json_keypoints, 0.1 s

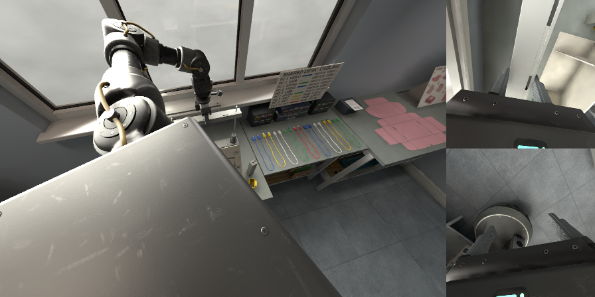R 59 -401 653, 0 0 -100, -71 -71 1, 110. L 347 582 1024, 0 -1 -100, -34 -94 1, 44. Base. Head 55 57. Camera 91 59 1605, 32 45 -84, 82 -58 0
{"right": {"points": [59.9, -400.5, 773.4, 105.2, -355.0, 653.0, 13.4, -447.0, 653.8]}, "left": {"points": [347.2, 582.8, 1143.7, 336.0, 551.7, 1024.0, 357.8, 611.5, 1023.4]}, "base": [0.0, 0.0, 0.000], "head": [0.958, 0.988]}

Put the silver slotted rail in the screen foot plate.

{"right": {"points": [59.9, -400.9, 773.6, 105.3, -355.3, 653.3, 13.4, -447.2, 653.9]}, "left": {"points": [346.7, 582.1, 1115.7, 337.7, 556.1, 995.9, 356.1, 606.6, 995.6]}}
